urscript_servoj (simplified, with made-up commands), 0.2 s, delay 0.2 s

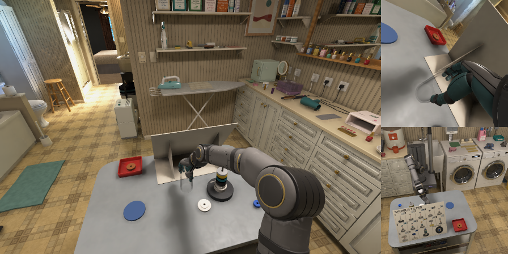R joints 41 30 47 100 -8 25 -24, 559 40 963, 0 0 -100, 90 44 0, 52, tips 13 8 105, 18 72 106, 3 72 105. Torso joints 541. Base. Camera 28 139 1537, 84 -19 -51, -22 -98 0
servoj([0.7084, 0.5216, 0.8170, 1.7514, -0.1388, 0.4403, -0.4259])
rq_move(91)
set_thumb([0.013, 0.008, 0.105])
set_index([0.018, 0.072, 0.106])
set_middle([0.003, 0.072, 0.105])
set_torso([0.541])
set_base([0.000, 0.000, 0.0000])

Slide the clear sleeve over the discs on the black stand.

servoj([0.7430, 0.2948, 0.7803, 1.7412, -0.1133, 0.5571, -0.1659])
rq_move(139)
set_thumb([0.014, 0.022, 0.104])
set_index([0.018, 0.063, 0.105])
set_middle([0.003, 0.066, 0.104])
set_base([0.000, 0.000, 0.0002])
